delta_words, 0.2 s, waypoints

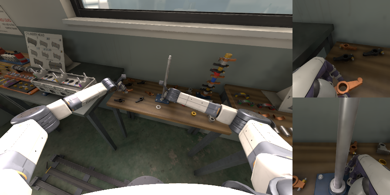R 139 549 541, -38 86 33, 64 0 77, 28, tips 16 17 107, 16 76 107, 6 44 74, -10 40 65, -22 40 58. L -159 528 586, 46 87 18, 37 0 -93, 13, tips 15 -28 124, 15 -66 125, 6 -45 63, -10 -42 56, -22 -41 51. Base. Head -4 46. Camera 583, 0 72 69, 100 0 0

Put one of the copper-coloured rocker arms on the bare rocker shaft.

R right 30 up 20 near 23 tipaway 0 close 1t500500501i500500500m500500500r500500500l500500500 L right 29 up 35 near 2 ccw 1 close 13t502483495i502516495m500501500r499500500l501501501 B500500500 E500500
